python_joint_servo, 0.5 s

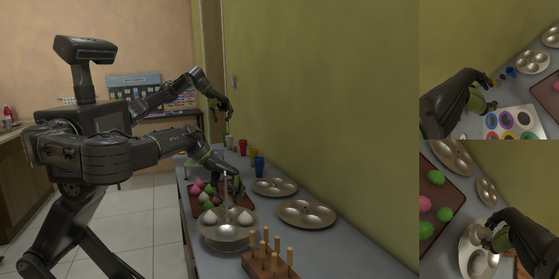R joints 91 29 -96 109 49 -79 60, 513 -75 100, 9 -27 -96, 94 34 0, 29, tips 15 25 125, 23 70 125, 6 68 125, -10 40 62, -21 39 57. L joints 132 77 -106 122 78 -89 62, 423 354 268, 0 -1 -100, -94 -33 0, 35, tips 15 -22 124, 24 -71 125, 6 -72 126, -10 -41 66, -21 -39 59. Torso joints 411. Base. Camera 645 -784 479, -23 94 -25, 97 22 -7
right.servo_j([1.592, 0.508, -1.683, 1.897, 0.858, -1.383, 1.049])
right.gripper.move(0.029)
right.move_thumb(0.015, 0.025, 0.125)
right.move_index(0.023, 0.070, 0.125)
right.move_middle(0.006, 0.068, 0.125)
right.move_ring(-0.010, 0.040, 0.062)
right.move_little(-0.021, 0.039, 0.057)
left.servo_j([2.306, 1.337, -1.853, 2.121, 1.369, -1.553, 1.075])
left.gripper.move(0.035)
left.move_thumb(0.015, -0.022, 0.124)
left.move_index(0.024, -0.071, 0.125)
left.move_middle(0.006, -0.072, 0.126)
left.move_ring(-0.010, -0.041, 0.066)
left.move_little(-0.021, -0.039, 0.059)
torso.move(0.411)
base.move(0.000, 0.000, 0.000)

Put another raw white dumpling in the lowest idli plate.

right.servo_j([1.557, 0.513, -1.698, 1.899, 0.810, -1.357, 1.062])
right.gripper.move(0.014)
right.move_thumb(0.015, 0.028, 0.124)
right.move_index(0.024, 0.068, 0.125)
right.move_middle(0.006, 0.067, 0.125)
right.move_ring(-0.010, 0.041, 0.062)
left.gripper.move(0.034)
left.move_thumb(0.016, -0.022, 0.125)
left.move_index(0.024, -0.072, 0.125)
left.move_middle(0.006, -0.071, 0.126)
